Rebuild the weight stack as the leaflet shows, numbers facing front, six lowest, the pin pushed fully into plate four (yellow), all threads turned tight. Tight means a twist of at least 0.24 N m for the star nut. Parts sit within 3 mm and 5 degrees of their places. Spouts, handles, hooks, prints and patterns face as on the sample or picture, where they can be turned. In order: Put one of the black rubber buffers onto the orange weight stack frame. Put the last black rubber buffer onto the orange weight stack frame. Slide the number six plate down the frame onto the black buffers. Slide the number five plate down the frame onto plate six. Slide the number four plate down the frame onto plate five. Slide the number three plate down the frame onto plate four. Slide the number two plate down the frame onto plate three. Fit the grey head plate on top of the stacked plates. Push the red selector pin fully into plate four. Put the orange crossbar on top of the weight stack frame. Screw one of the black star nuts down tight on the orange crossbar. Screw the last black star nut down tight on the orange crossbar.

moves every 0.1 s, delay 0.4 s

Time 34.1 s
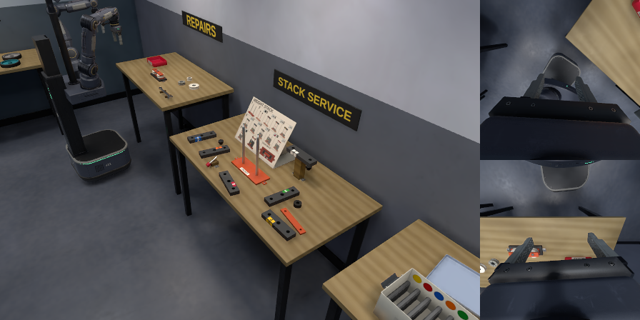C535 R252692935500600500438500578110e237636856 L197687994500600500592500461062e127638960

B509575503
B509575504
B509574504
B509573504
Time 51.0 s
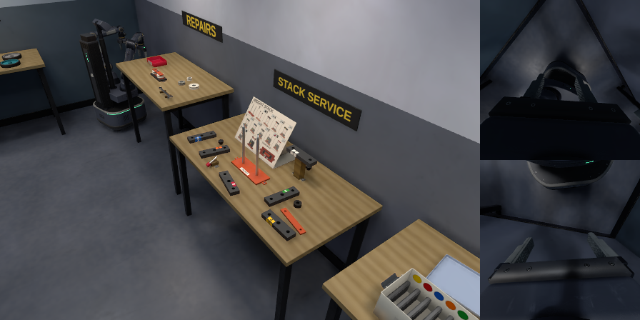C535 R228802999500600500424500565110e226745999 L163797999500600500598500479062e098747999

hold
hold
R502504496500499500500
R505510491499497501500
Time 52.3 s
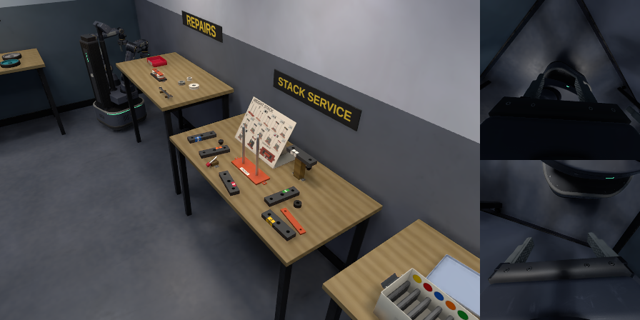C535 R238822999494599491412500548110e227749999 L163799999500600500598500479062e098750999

R524540471493488502500
R524541471492488501500
R524541472492488501500
R525542472492488501500
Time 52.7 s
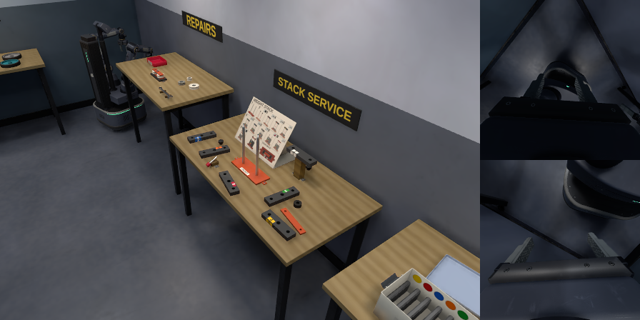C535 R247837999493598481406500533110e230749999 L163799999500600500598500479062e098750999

R525542473493488500500
R525542473492488500500
R525542474492488499500
R525543474492488499500
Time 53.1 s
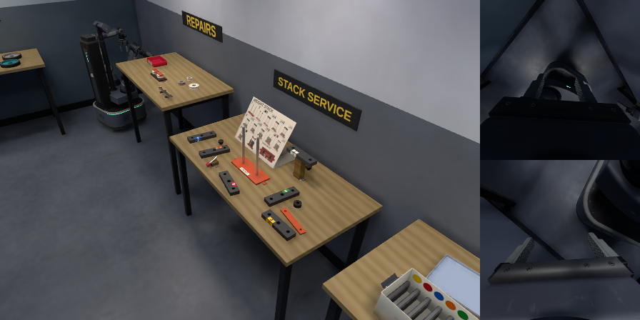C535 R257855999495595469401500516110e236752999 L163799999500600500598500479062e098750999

R525542475492489499500
R526543476491489498500
R526542477492489498500
R526542478492489498500
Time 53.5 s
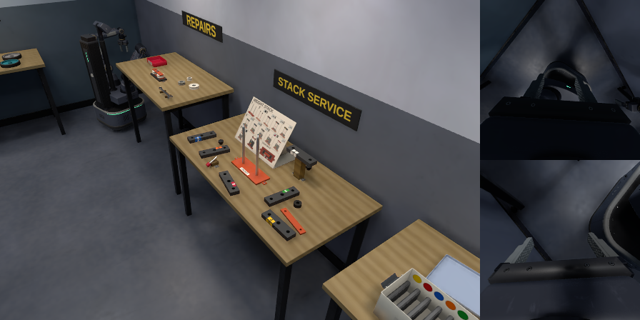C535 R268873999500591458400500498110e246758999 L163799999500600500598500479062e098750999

R527543477491489497500
R527544479491489497500
R526543480492490496500
R526543480492490496500
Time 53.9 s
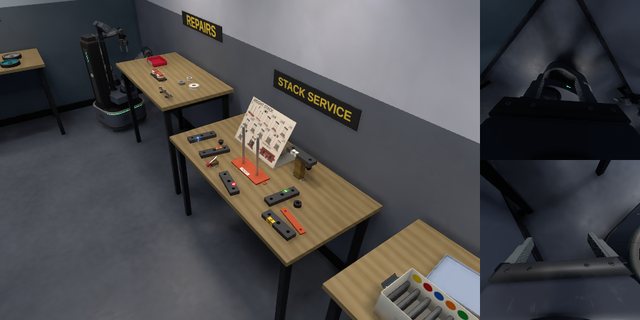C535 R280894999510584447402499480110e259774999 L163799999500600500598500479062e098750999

R527542481492490496500
R527544481492490496500
R527544482492490495500
R527544481492490494500
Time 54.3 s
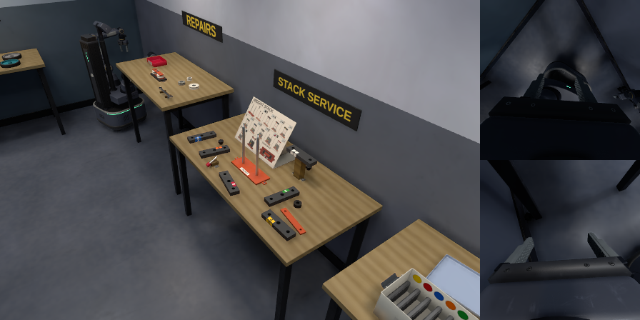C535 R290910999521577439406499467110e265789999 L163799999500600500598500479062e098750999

R527543482492490494500
R525540484493491495500
R522534487494492495500
R517525490496494496500
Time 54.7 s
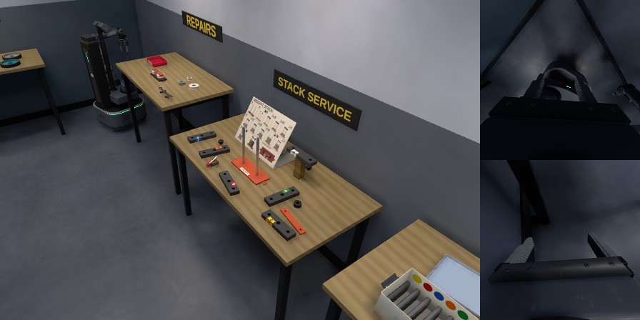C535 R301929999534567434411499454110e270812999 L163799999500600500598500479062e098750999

R511516494497496497500
R506506498
hold
hold
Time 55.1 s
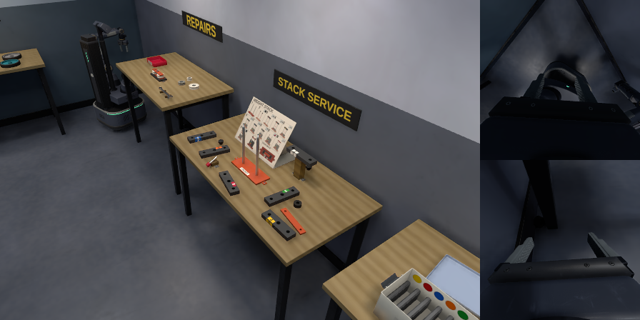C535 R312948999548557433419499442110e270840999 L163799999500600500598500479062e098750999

hold
hold
hold
hold
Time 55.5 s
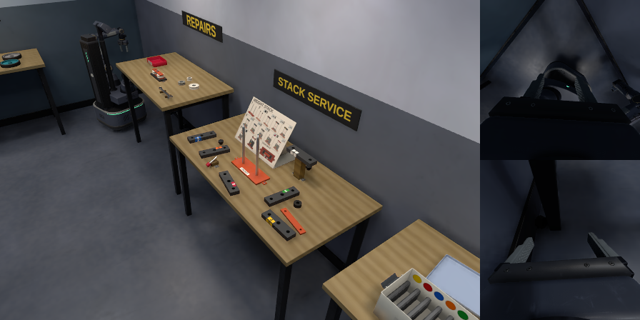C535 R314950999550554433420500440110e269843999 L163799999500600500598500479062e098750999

R500498500
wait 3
R503501495
R508503490499500499500
R514505483499501499500
R517506479498501499500e509512481
R520507476498501498500e509514478
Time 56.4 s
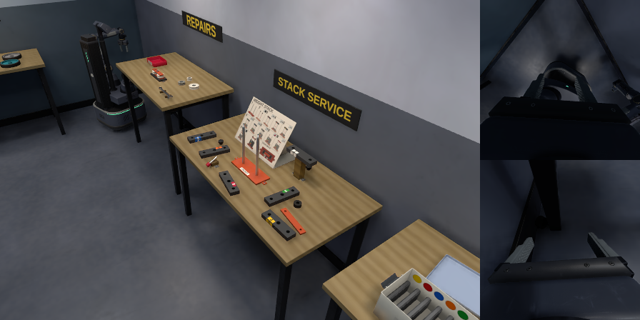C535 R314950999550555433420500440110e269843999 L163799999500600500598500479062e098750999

R520507477498500498500
R516505482 L499499500
R510503487499500499500
R506501493
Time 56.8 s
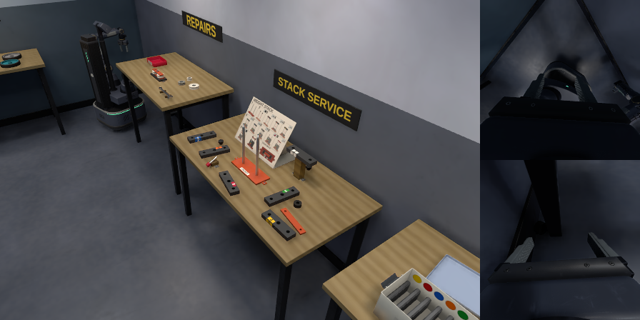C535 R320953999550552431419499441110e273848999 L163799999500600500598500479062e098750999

hold
hold
hold
R502500497499500499500
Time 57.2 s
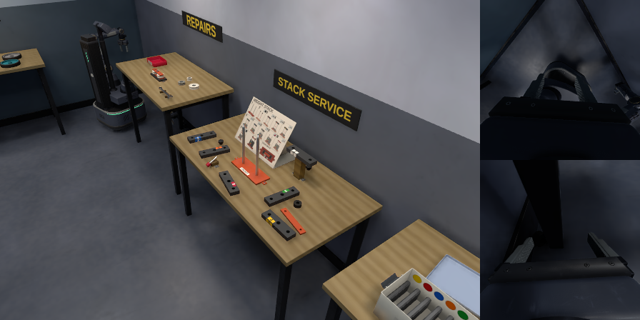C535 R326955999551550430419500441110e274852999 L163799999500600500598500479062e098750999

R505500492496500497500
R510501486493500495500
R512502482492500494500
R512503482494500495500
R511504484496500497500
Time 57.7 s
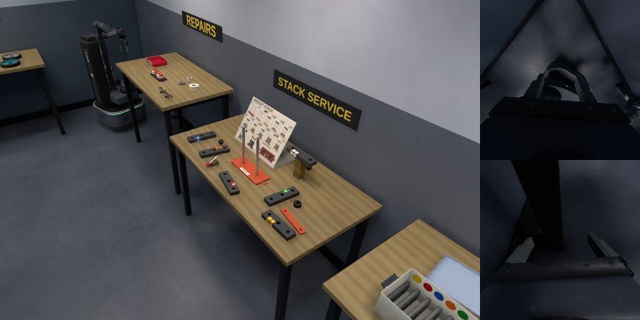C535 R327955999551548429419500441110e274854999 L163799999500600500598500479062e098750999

R510504486498500498500
R508505487499500499500
R507506489
R506506491
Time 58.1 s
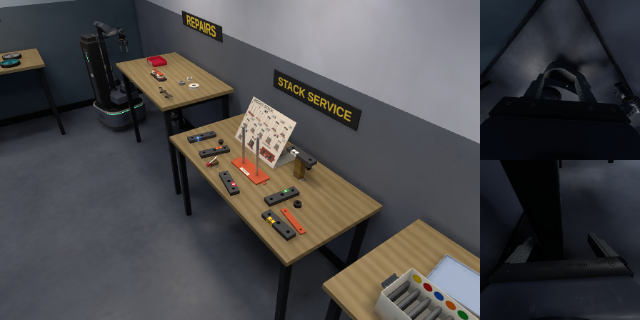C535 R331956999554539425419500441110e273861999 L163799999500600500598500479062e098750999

R504506494
R502505498
R500505499
R500504500
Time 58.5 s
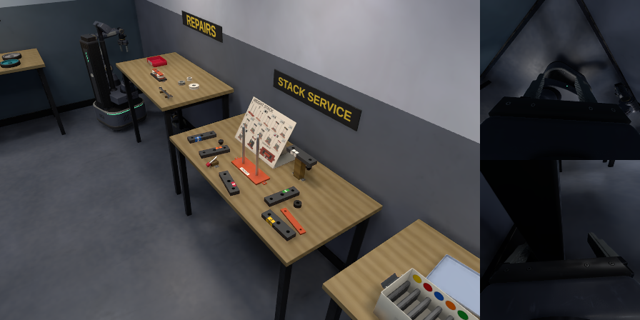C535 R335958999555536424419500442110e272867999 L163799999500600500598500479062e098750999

R500502500
hold
hold
R499501500
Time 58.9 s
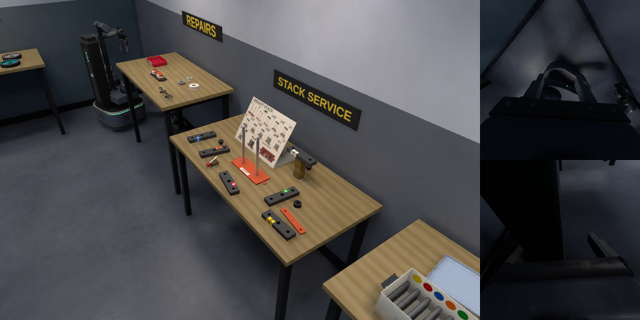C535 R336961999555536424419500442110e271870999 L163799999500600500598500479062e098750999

R498502502
R496502505
R495501508
R494500508
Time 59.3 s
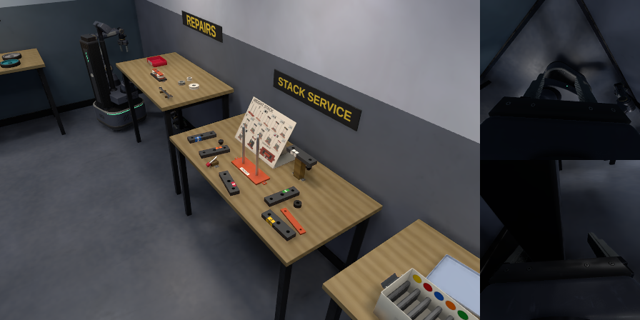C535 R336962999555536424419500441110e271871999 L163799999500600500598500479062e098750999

R494499508
R494499508
R494498509
R494498509
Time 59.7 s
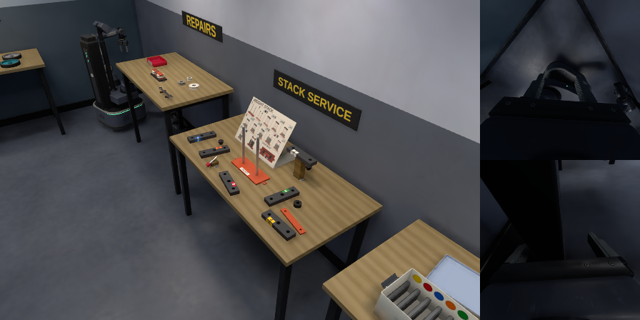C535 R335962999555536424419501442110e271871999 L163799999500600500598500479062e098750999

R494497508
R495497508
R495497508
R494498508
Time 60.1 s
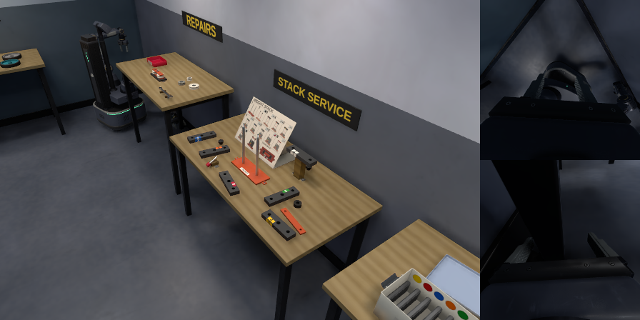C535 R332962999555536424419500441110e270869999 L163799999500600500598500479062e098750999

R494498508
R495498508
R495498508
R494498508
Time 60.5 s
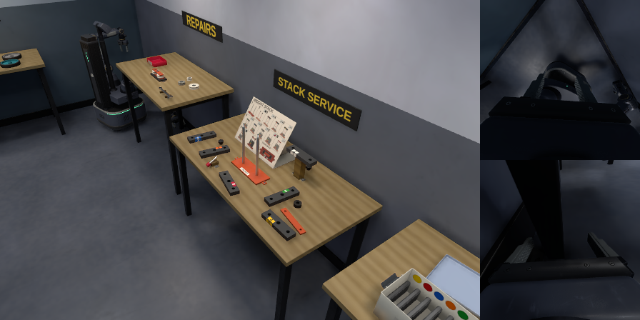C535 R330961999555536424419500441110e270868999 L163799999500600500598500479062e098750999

R494497508
R493495510502500501500
R492493512503500502500
R490491515505500503500
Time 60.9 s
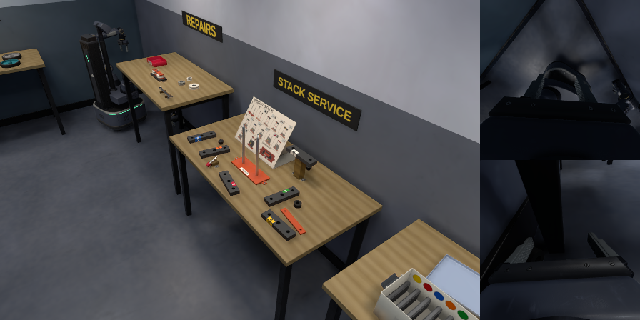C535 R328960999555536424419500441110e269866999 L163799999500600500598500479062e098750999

R489490516505500504500
R490490514505500504500
R492493510504500503500e504482505
R496496506
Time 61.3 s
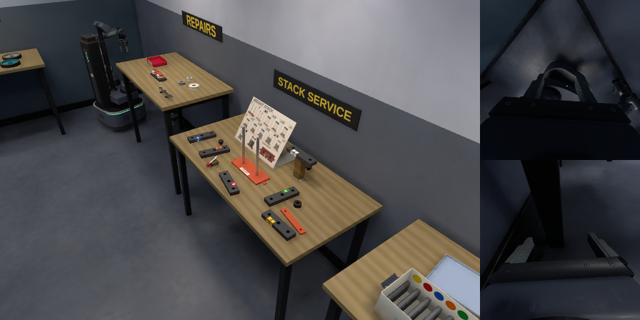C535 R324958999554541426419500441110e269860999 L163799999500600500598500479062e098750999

R499498502
hold
R500499500
R501499500
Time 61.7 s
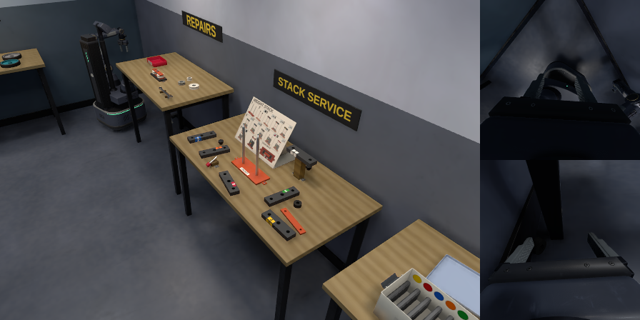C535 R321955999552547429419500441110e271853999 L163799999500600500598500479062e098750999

R503500497502498502500
R506501493505496504500
R510501488509494506500
R513502485511492508500
R514502483512491510500
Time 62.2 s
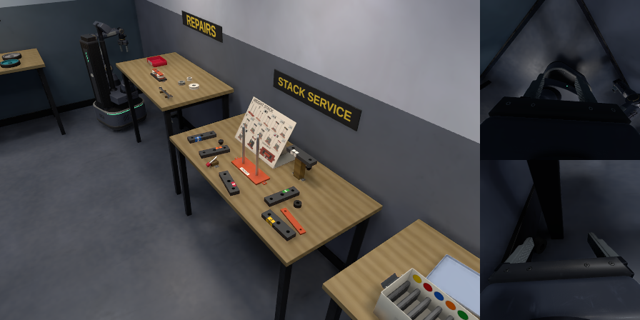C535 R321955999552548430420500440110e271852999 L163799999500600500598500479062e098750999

R513502484511492510500
R510504487507495507500
R507507490504497504500
R506510493
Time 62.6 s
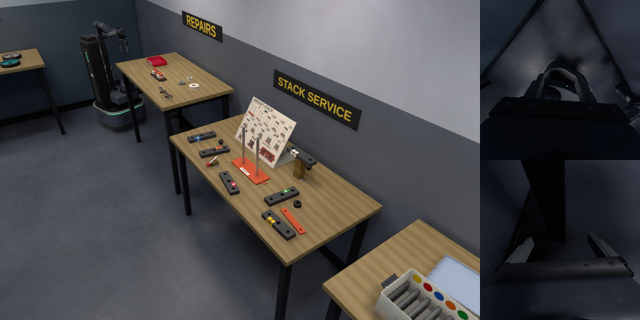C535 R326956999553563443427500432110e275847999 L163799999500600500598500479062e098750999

R506510495
R503509498
R501506500
R498502503
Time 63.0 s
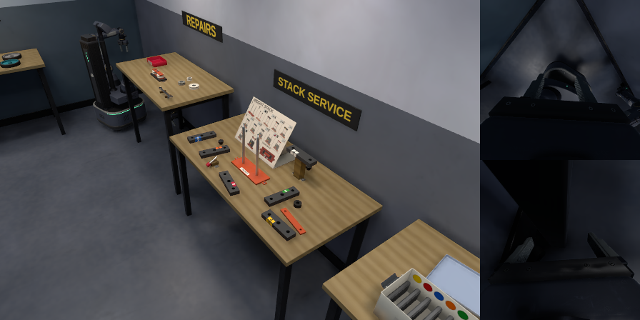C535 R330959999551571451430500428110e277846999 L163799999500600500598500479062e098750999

R495499506
R493498508
R492498508
R493498508
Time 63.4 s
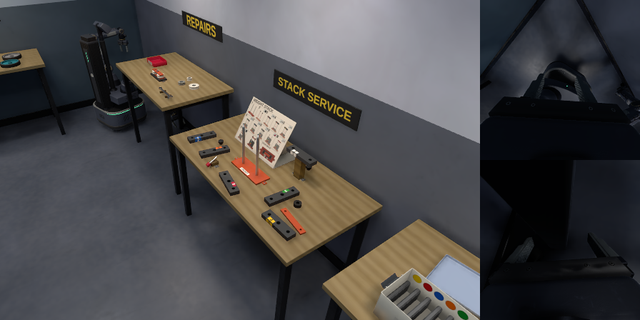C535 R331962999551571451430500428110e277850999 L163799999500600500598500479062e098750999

R493497507
R493497507
R493497508
R492498508
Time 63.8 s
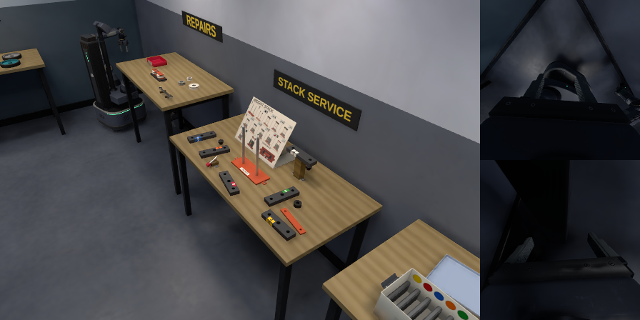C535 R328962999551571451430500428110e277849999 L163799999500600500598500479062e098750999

R492499508
R493499507
R493499507
R493498507
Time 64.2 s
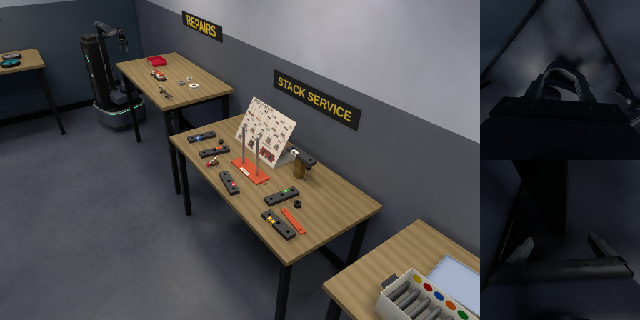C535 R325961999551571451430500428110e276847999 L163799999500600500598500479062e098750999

R492498508500499500500
R490496512499497499500
R488494514499495499500
R486492517498493498500
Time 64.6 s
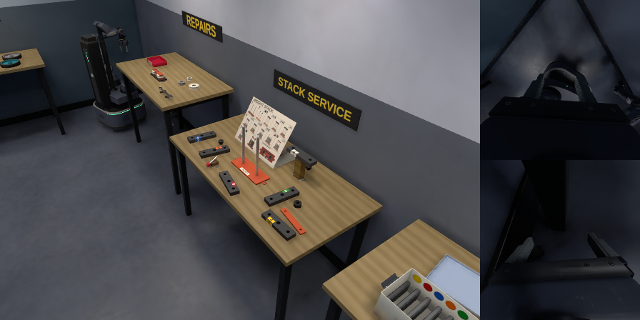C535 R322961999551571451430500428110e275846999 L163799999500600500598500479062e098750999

R486490517498493498500
R487491516498493498500
R491493511499495498500
R495497507
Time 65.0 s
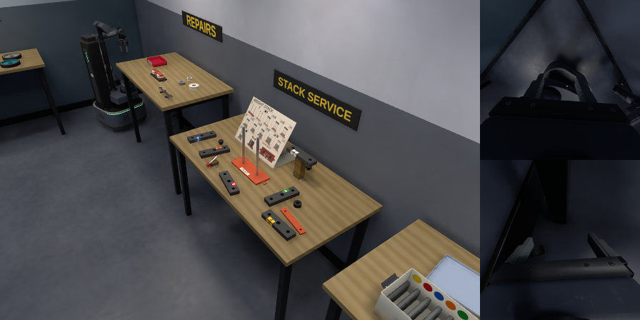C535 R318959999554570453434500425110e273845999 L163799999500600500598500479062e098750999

hold
hold
hold
R503499497501498502500
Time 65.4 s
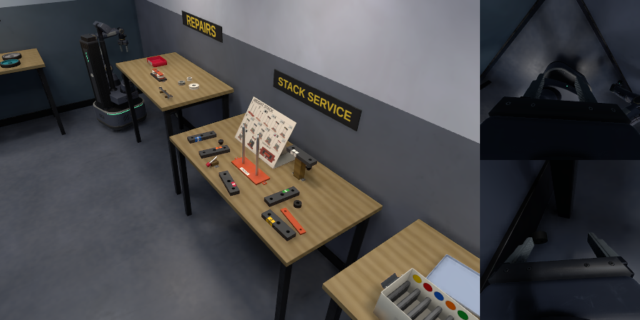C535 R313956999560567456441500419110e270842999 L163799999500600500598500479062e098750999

R507499494503496503500
R512499490504493505500
R515500487505491508500
R518499484505489510500
R518499485505489509500
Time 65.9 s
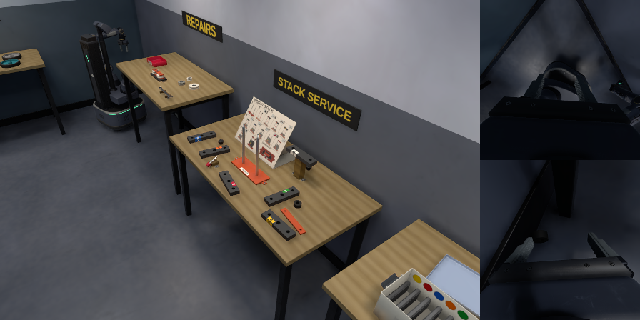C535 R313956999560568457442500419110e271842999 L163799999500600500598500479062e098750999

R517502487504492506500
R515506491502495504500e509498468
R511509496e505506479
R506510498
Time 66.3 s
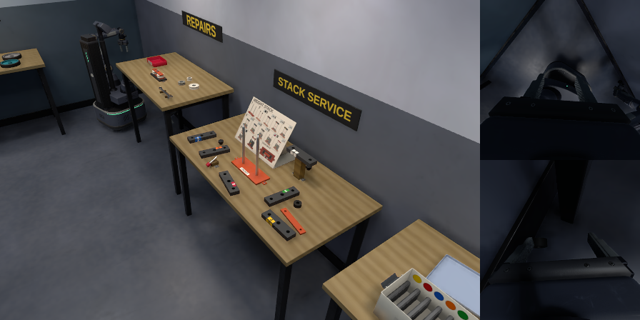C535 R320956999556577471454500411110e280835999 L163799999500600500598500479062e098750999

R500510501
R497506502e500505496
R494502503
R492498503
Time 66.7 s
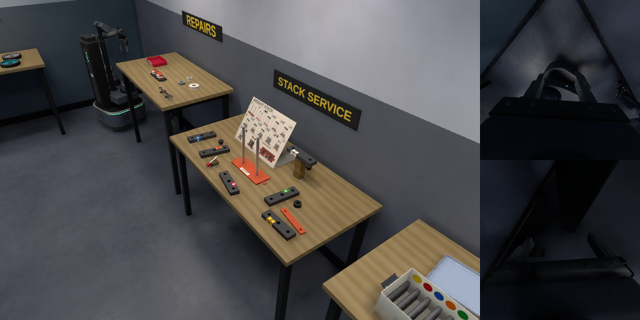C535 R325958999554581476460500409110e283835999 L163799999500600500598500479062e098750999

R491498504
R491497504
R490498504
R490499505
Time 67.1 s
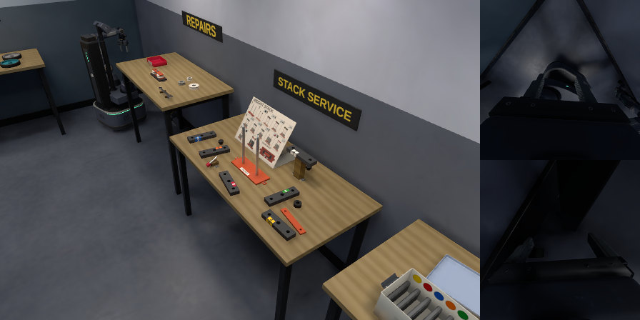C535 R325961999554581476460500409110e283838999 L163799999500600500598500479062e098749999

R489500505
R488501504
R488501504
R490499504
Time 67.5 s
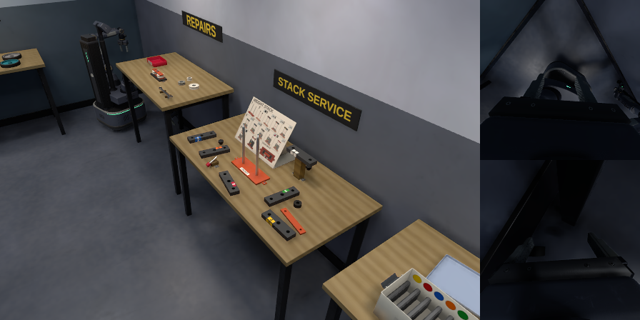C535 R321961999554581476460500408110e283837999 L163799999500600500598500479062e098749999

R490499504
R490499504
R489498504
R489496503500500499500
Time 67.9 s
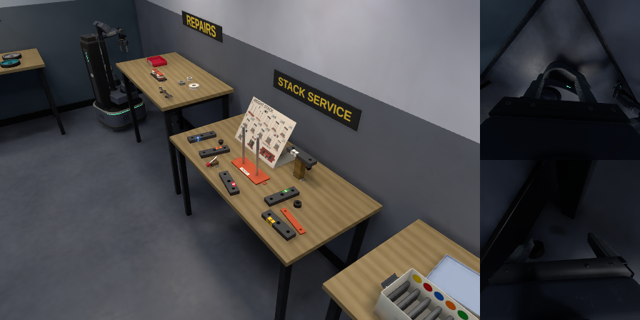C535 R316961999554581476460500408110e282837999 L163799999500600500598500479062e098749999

R489490500499500497500
R487485498498500496500
R488484497498500496500
R491488497499500497500
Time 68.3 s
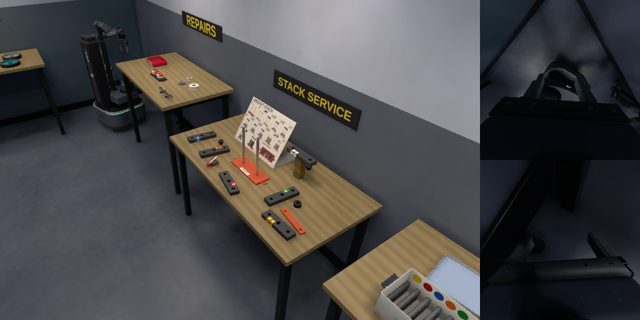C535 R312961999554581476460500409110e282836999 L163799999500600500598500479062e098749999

R496492498
R499497499500500499500
hold
hold
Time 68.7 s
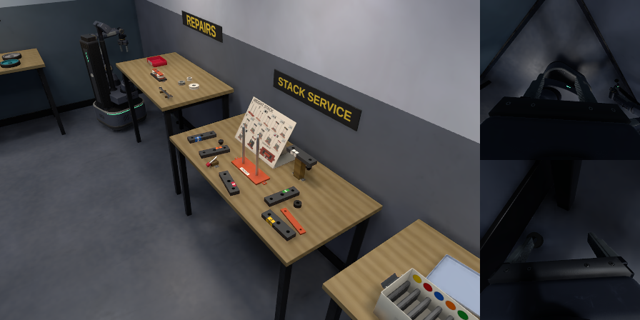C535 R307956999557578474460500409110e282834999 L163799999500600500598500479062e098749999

R501500504500499499460
R503502509499498498460
R506504514498497496460
R508505518498496494500
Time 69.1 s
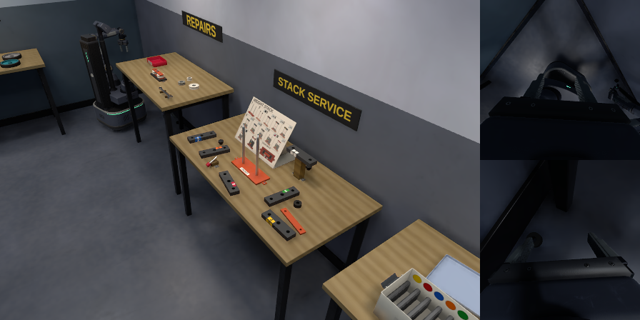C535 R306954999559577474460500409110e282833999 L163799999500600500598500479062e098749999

R508505519498495494460
R508505520498495494467
R508505520498495494500e491514518
R508505520498496495500
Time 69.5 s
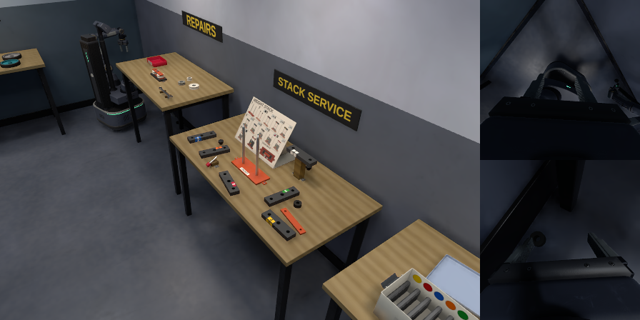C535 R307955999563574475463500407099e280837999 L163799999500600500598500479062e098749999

R507504516498497495500
R504502511499498496500
R502501506500498498500
hold
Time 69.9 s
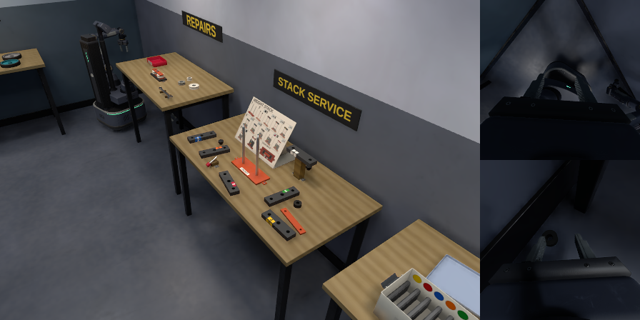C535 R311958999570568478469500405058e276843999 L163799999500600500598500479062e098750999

hold
hold
R502503499
R505507498
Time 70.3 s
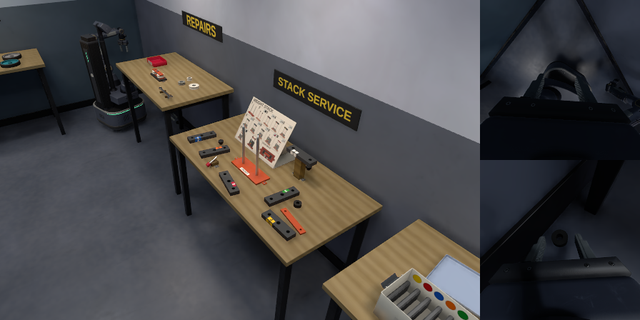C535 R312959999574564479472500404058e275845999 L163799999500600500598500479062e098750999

R509513497
R512517497
R512517497
R509512498
